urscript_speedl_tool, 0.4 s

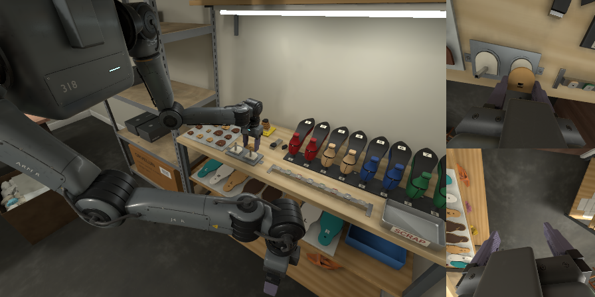R 110 583 262, 0 100 0, -36 0 -93, 94. L 115 614 855, 0 100 0, 80 0 -60, 52. Base. Camera 699, -2 59 81, 100 4 0

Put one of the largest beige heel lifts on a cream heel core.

speedl(in_tool([0.000, 0.000, 0.000, 0.00, 0.00, 0.00]), a=5) # right
rq_move(0) # right
speedl(in_tool([-0.002, -0.001, 0.009, 0.00, 0.00, 0.00]), a=5) # left
rq_move(142) # left
set_base([0.000, 0.000, 0.000])
